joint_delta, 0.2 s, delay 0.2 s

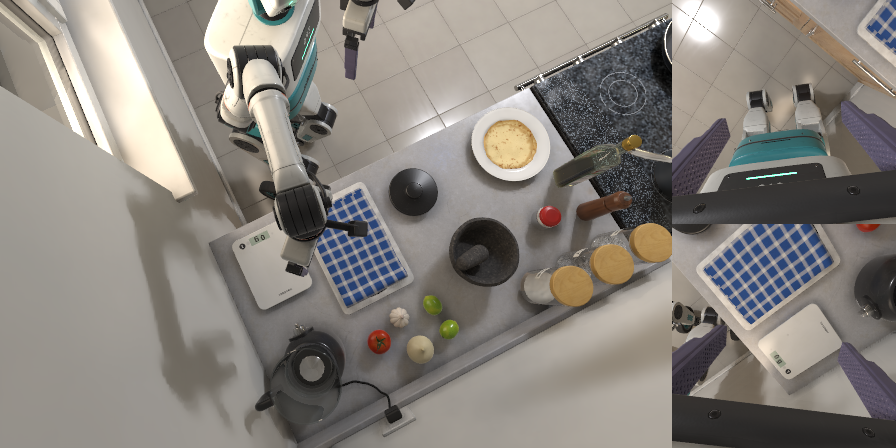R joints 159 3 120 60 17 105 126, 345 -503 365, 0 0 -100, 0 -100 0, 128. L joints 148 1 -95 70 147 -105 75, 301 -47 340, 0 0 -100, 0 -100 0, 128. Torso joints 328. Camera 428 -594 1138, -6 17 -98, 95 31 0

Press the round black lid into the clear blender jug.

R492481486533534483472500 L500500500499500499499500
